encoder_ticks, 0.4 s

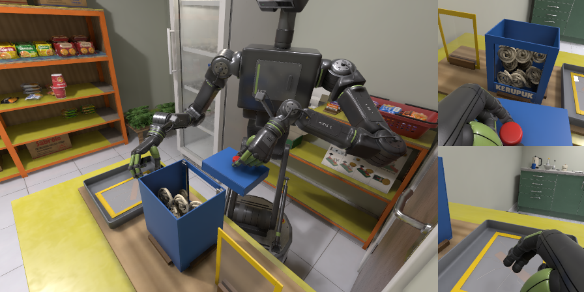R joints -12 28 18 118 -145 48 -143, 466 -354 883, 49 40 -77, 82 -50 27, 42, tips 15 18 124, 24 75 125, 6 76 125, -10 41 66, -22 40 59. L joints 59 27 -76 127 24 -75 111, 406 -71 970, 3 -64 -77, -100 -6 1, 9, tips 15 -31 124, 15 -65 125, 7 -45 63, -10 -43 56, -22 -42 51. Torso joints 428. Base. Camera 972 16 1360, -83 -21 -51, -28 96 5
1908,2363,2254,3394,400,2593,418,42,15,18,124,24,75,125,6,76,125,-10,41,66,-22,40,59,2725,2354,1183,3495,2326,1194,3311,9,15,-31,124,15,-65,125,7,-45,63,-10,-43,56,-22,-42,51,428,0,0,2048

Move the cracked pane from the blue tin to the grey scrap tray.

1926,2380,2251,3389,415,2646,442,56,15,11,124,24,83,125,6,83,125,-10,40,66,-21,39,60,2725,2354,1183,3496,2327,1194,3311,0,17,-46,119,17,-50,120,7,-45,63,-10,-43,56,-22,-42,51,428,0,0,2048
